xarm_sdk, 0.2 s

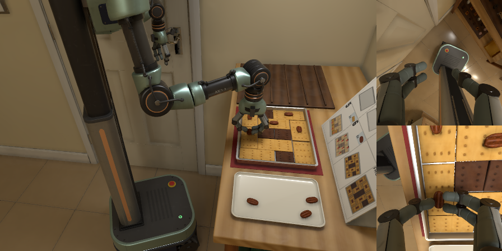R 412 -313 36, -1 1 -100, 92 -39 -2, 12, tips 0 -16 129, 12 14 130, -12 13 131. L 199 245 97, 0 0 -100, 34 -94 0, 45, tips 0 32 145, 12 -30 146, -12 -30 146. Base. Camera 50 -1064 728, 15 77 -62, 97 -23 -6
right.set_servo_cartesian([412.3, -313.4, 36.0, -179.0, -0.1, 66.8])
right.set_gripper_position(83)
right.move_thumb(0.0, -16.2, 129.4)
right.move_index(11.5, 13.7, 130.3)
right.move_middle(-11.5, 12.9, 130.6)
left.set_servo_cartesian([199.2, 244.5, 96.8, -179.9, -0.2, 20.1])
left.set_gripper_position(306)
left.move_thumb(0.0, 32.1, 145.4)
left.move_index(11.5, -30.4, 146.3)
left.move_middle(-11.5, -30.4, 146.4)
base.move(0.0, 0.0, 0.0)

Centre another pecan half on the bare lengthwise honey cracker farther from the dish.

right.set_servo_cartesian([412.1, -313.2, 25.3, -174.1, -0.1, 68.3])
right.set_gripper_position(58)
right.move_thumb(0.0, -14.1, 128.5)
right.move_index(11.5, 12.1, 129.7)
right.move_middle(-11.5, 11.0, 129.8)
left.set_servo_cartesian([199.4, 244.5, 96.7, -179.9, -0.3, 20.1])
left.set_gripper_position(311)
left.move_index(11.5, -30.7, 146.3)
left.move_middle(-11.5, -30.7, 146.4)
